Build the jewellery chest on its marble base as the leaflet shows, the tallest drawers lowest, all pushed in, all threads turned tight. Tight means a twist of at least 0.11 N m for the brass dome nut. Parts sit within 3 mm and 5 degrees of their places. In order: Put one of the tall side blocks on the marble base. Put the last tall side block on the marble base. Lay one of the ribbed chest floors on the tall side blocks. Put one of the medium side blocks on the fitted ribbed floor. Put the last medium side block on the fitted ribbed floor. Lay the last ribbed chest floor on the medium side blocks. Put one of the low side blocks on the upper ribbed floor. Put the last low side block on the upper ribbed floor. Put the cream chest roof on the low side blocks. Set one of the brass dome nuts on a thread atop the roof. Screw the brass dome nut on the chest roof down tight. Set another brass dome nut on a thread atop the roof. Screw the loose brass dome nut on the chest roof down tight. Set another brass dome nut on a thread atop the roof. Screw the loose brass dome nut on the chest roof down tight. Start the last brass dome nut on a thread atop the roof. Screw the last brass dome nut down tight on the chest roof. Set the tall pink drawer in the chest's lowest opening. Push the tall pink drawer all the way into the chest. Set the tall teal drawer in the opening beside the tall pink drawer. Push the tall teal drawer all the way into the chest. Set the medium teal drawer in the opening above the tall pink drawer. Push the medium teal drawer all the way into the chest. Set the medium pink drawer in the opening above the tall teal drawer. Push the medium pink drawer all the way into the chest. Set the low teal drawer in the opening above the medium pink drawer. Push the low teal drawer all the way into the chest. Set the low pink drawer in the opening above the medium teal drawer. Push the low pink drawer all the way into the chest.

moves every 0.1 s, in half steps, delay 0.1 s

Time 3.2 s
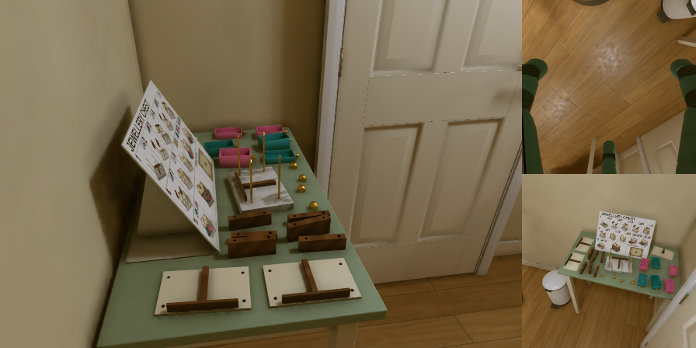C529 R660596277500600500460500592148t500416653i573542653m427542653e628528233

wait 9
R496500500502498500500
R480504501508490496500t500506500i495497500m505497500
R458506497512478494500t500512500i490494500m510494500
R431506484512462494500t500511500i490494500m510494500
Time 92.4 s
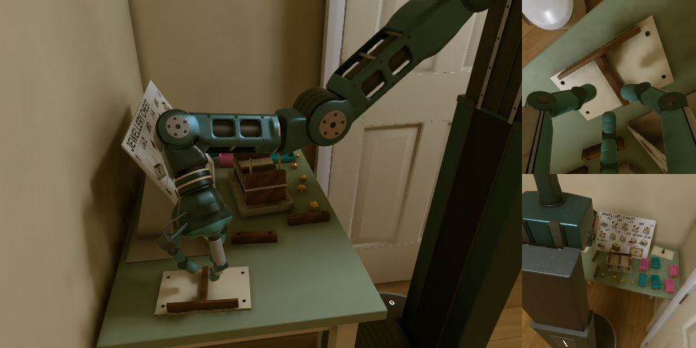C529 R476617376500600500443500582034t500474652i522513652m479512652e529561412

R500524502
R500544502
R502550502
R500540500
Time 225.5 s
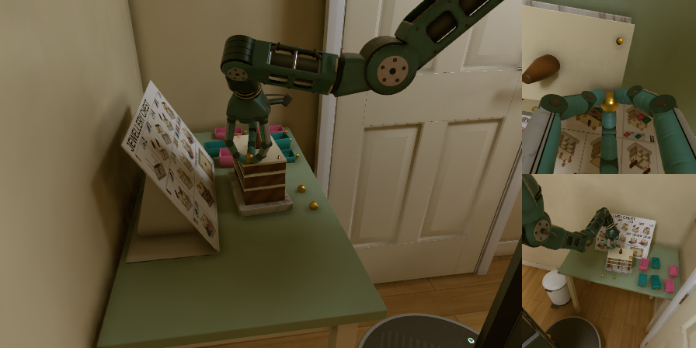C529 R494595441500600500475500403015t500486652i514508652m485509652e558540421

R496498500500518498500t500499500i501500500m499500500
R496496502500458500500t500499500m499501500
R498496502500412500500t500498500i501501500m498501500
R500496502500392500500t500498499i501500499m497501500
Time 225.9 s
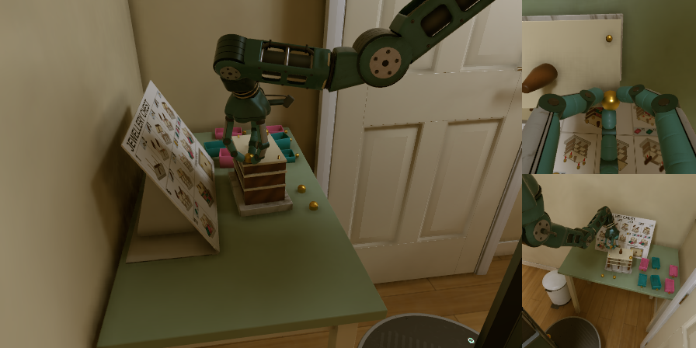C529 R494594441500600500477500403020t500483652i517510653m484509652e554537422

R500498502500388500500t500497499i501501499
R498500502500388500500t500498500
R498500500500388500500
R502502498500388500500
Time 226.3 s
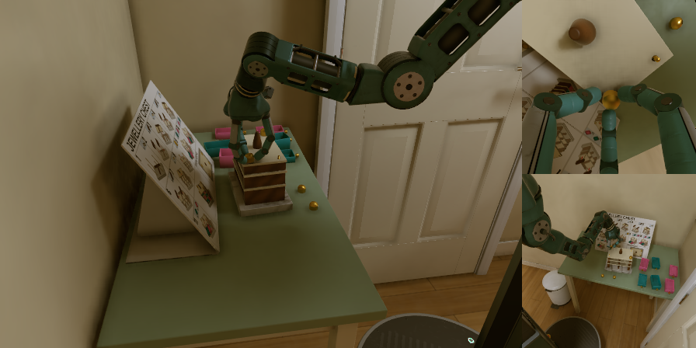C529 R493594441501600500547500412024t500481651i518510652m482511652e566547422

R504504498500396502500t500501501i498499500m502499500
R504504500500434502500t500504500i496498500m504498500
R502502500t500504500m504498500
Rt500505500i496498500m504497500
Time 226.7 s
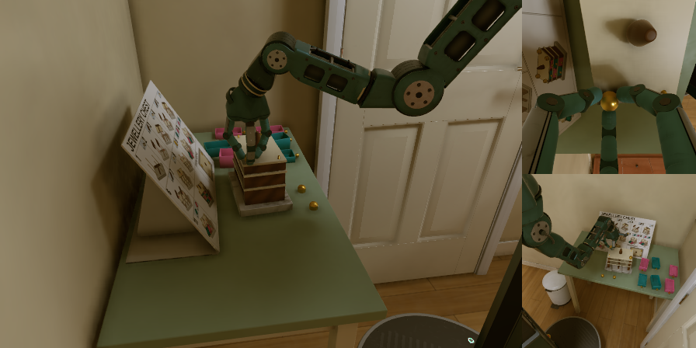C529 R494595441500600500593500463020t500483652i516509652m484509653e574552425

Rt500501500i499500500m501499499
Rt500505497i493496496m507496496
Rt500510495i487493493m513492493
R500500500500508500500t500513493i484491490m517490490
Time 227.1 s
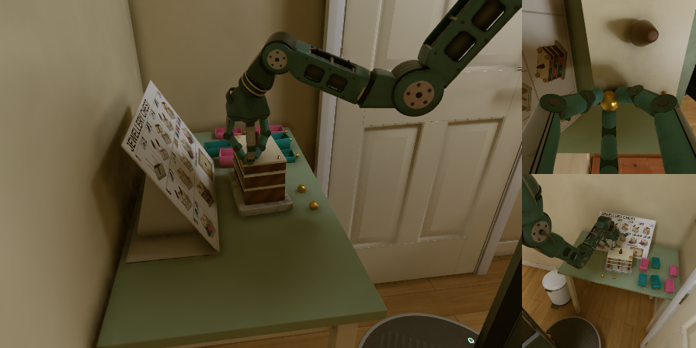C529 R494595441500600500593500463018t500484653i515509652m485509652e574552425

R498498502500546498500t500512494i485491491m516491491
R498496502500586498500
R498496502500608500500i486492492
R500496502502612500500
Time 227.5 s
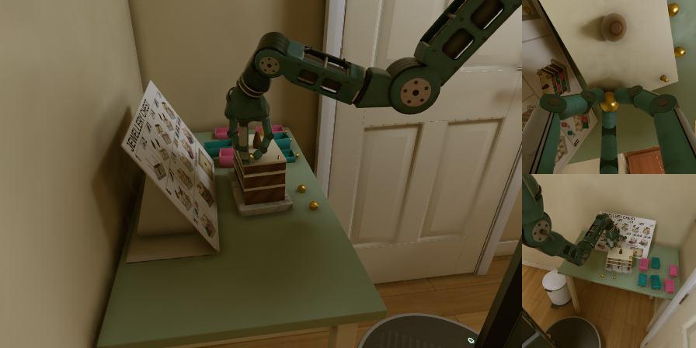C529 R494595441501600499577499436015t500485652i514508651m485508652e571550424

R500496502502612500500
R500496502500612500500
R500498500500612500500
R498498498502606500500t500508496i489494494m512493493
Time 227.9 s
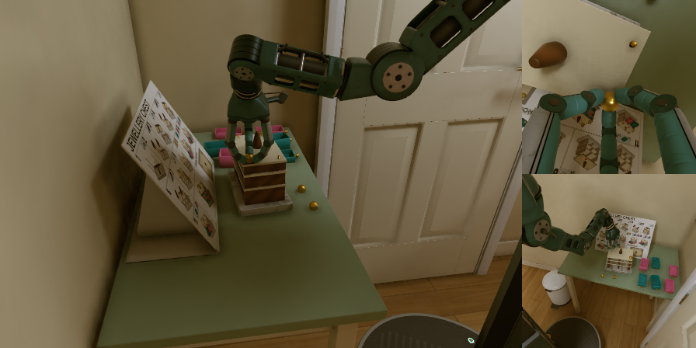C529 R494595441500600499495499400015t500485652i514508651m485508652e561543421

R498498498502566498500t500503499i496498498m504498498
R498498500500518500500t500499500i501500500m499500500
R498496502498458500500t500499500m499501500
R500496502498412500500t500499500i501501500m498501500
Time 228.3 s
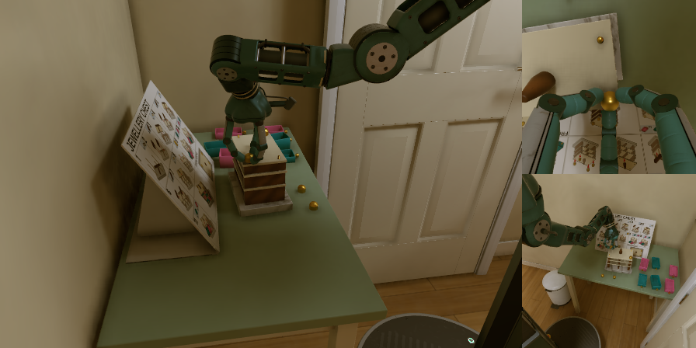C529 R494595441500600500461500408019t500483652i516509652m484509652e553535422

R500496502498390500500t500498499i501500499m498501500
R500498502500388500500m498501500
R498500500500388500500t500498500
R498502500500388500500
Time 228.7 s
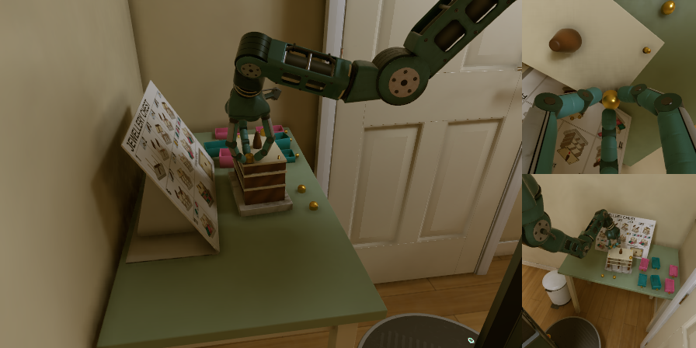C529 R494594441500600500538499407023t500481651i518510652m483510652e564545422

R502504500500388500500
R504504498500396502500t500501501i502501501m502499500
R504502498500434502500t500503501m504498500
R502502500t500504501
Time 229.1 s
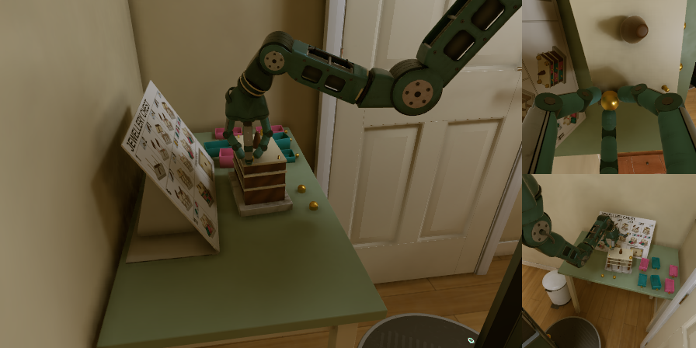C529 R494594441500600500591500459023t500481652i518511652m483510652e573551425

Rt500505500m504498500
R500502500500508500500t500503498i496498498m503498498
R500500502500546498500t500506497i492495497m508496496
R498498504500588498500t500508495i488493494m512493493
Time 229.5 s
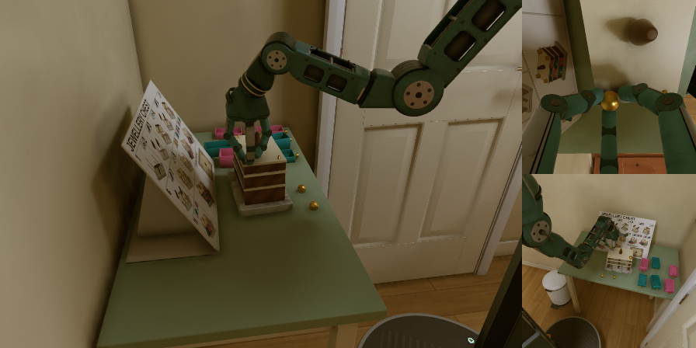C529 R494595441500600500591500458019t500484653i518510652m485509652e574552425

R498498504500608500500t500509495i490494495
R500496502502612500500t500510495i490494495m514492492
R502496502502612500500t500511495i488493494m515491491
R502496502500612500500
